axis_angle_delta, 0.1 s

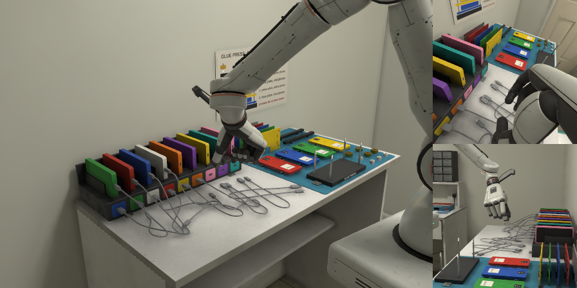R 615 132 116, 34 16 -93, 20 -98 -10, 17, tips 24 40 155, 24 95 157, 8 61 106, -14 57 93, -31 56 85. Base. Camera -288 748 572, 79 -51 -34, -55 -84 -2

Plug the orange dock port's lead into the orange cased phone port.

position: 0.5 0.8 -1.3; rotation: -0.47 0.59 -0.66 6.0; gripper: 1.3; thumb: 0.0 0.5 -0.3; index: 0.1 -0.6 -0.3; middle: 0.0 0.0 -0.2; ring: 0.0 0.0 -0.2; little: 0.1 0.0 -0.1
base: 0.0 0.0 0.0
